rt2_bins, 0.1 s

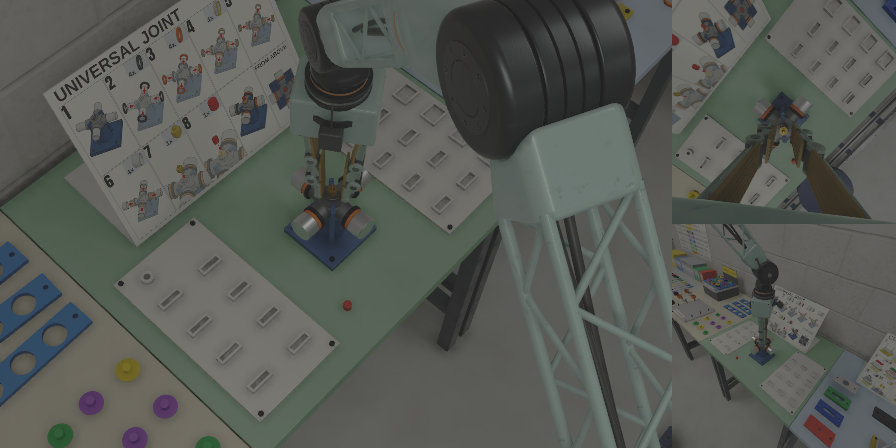R 810 -361 143, 0 0 -100, -84 -54 0, 29. Base. Camera 293 255 1359, 33 -40 -86, -74 -68 3

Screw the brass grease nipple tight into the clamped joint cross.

0 128 128 128 128 128 128 236 128 128 128
